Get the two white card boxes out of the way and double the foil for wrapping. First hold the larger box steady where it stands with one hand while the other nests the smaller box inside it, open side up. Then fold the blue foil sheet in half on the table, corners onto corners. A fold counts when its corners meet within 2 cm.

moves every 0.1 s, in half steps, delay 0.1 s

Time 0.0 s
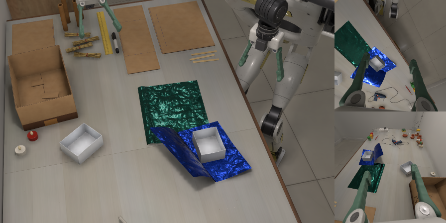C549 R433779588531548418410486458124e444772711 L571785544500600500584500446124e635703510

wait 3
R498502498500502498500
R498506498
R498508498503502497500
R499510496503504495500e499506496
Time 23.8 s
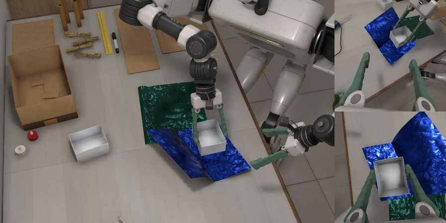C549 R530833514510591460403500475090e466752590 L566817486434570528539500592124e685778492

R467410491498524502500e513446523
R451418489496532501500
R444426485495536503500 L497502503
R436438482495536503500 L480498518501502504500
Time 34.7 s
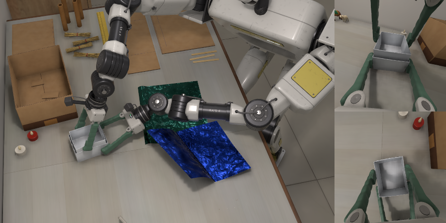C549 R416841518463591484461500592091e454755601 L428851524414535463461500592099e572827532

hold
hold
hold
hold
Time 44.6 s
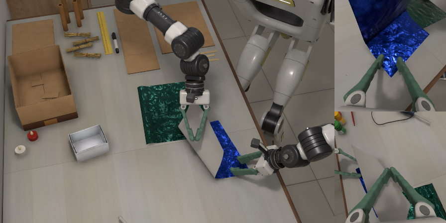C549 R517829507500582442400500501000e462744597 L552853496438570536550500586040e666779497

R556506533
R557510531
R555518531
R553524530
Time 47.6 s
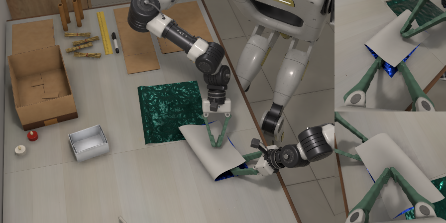C549 R535851516500582443400500501000e473757588 L552853496438570536550500587040e666780497

hold
hold
hold
R498508498
R498516498
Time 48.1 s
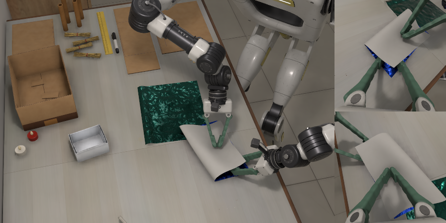C549 R536851516500582443400500501000e473757587 L552853496438570536550500587040e666780497

R498518500
R500516500 L502506498
R500512500 L512494494
L523482487
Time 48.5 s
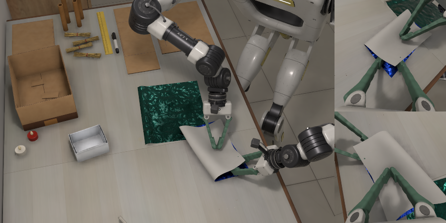C549 R536854516500582443400500501000e473759587 L552853496438570536550500587040e666780497

L543480475
R500504500 L561490464
L569494458
L566488461
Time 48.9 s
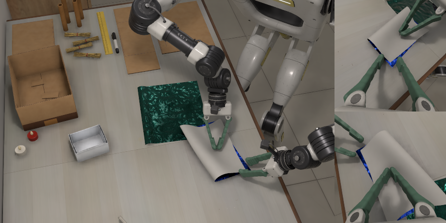C549 R536854516500582443400500501000e473759587 L561850491439571535550501587040e673776497

L544458475
L521428488500500498500
L505426495
L500446498
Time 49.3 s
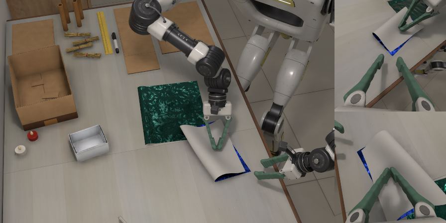C549 R536854516500582443400500501000e473759587 L571842486438571535550501587040e680771498

L500474502
L500492500
hold
L498500500
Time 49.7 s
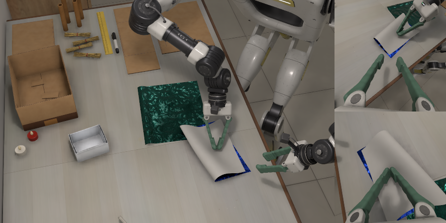C549 R536854516500582443400500501000e473759587 L571834485439571535550500587040e681768498

hold
hold
L473500500498504500494
R500506500 L443500500498510498484
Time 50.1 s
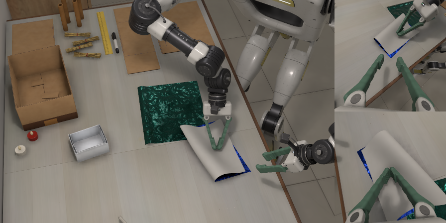C549 R536854516500582443400500501000e473759587 L571834485439571535550500586040e681768497

L416502500497514495500
L400504500497516495473
L391506500495518495500
L393506501495518495489
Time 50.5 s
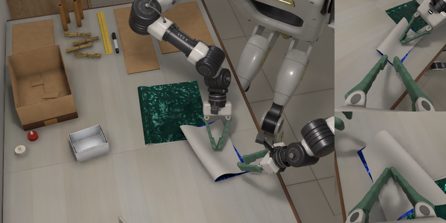C549 R536854516500582443400500501000e473759587 L552835486445573541560500580013e661766493

L396506499495516495500
L402512501495516495495e350458522
L426528500497512495500e377470528
L454546496497506497500e416502528
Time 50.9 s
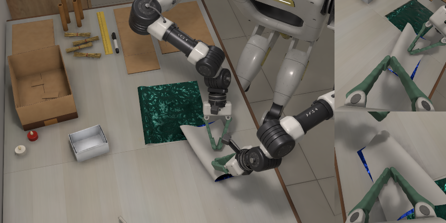C549 R536854515500582443400500501000e473759587 L530837486453576545570500572000e627760495

L480562496e455526519
L495564497e483528511
L500560498e494526507
L500552500e492526507
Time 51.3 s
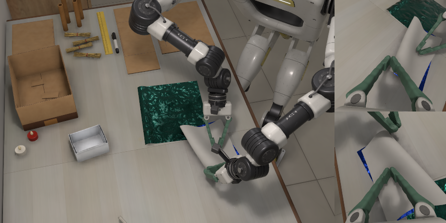C549 R536854516500582443400500501000e473759587 L526849486455577546571500570000e614762499

L500534498
L500512498
L500480498
L500456502
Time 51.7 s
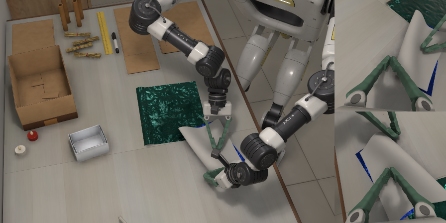C549 R536854515500582443400500501000e473759587 L526854486455577545571500571000e613766501

L489442520
L478444544
L470468563
L466500570
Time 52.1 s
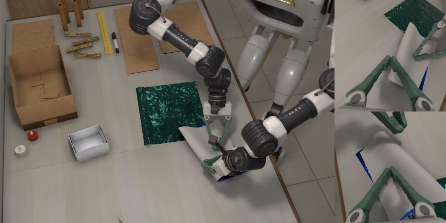C549 R536854515500582443400500501000e473759588 L523843492454577545570500571000e618761498

L474532552
L486548526
L496554507
L500546502
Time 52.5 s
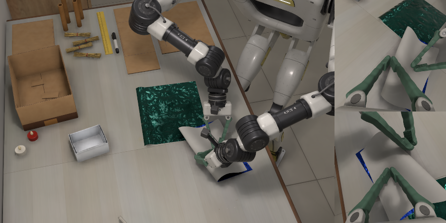C549 R536854515500582443400500501000e473759587 L519850501455577545571500571000e618765498

L500530500
L500512500
L502488500
L499462504
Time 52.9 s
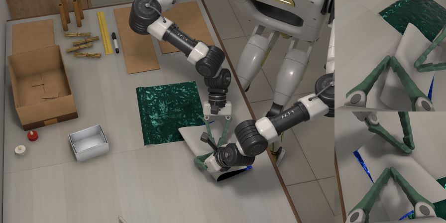C549 R536854515500582443400500501000e473759588 L519854501454577545571500571000e617768499

L489444522
L478442542
L470470561
L466500570
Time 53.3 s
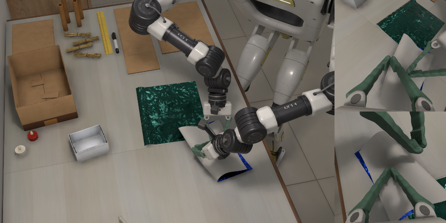C549 R536854515500582443400500501000e473759588 L516843508454577545570500571000e619764498

L474530554
L486548526
L496552507
L500546502
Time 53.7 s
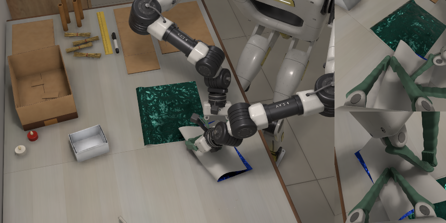C549 R536854515500582443400500501000e473759587 L511850517455577545571500571000e616768500

L500530500
hold
hold
hold
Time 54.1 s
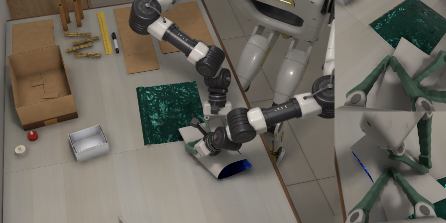C549 R536854516500582443400500501000e473759588 L511854517454577545571500571000e615771501

hold
hold
R498478500
R493452503
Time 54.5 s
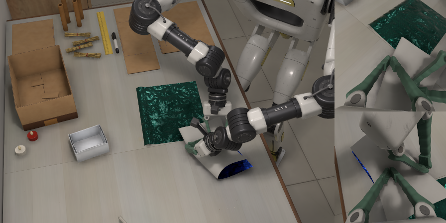C549 R536854516500582443400500501000e473759588 L511854517454577545571500571000e615771501

R471440510498500500500e471454518
R444448522496500499500e441458542
R417468531494500501500e422476565
R406490536492500500500e419496580
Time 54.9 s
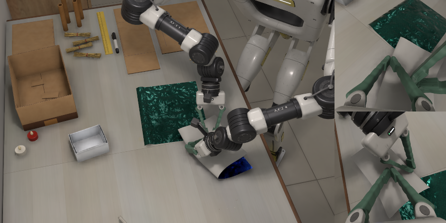C549 R530844518500581441400500501000e467751592 L511854517454576545571500571000e615772501

R404504536492500500500e416512592
R413514534492498498500e428518595
R439532523e452528569
R466550513498500500500e477540538
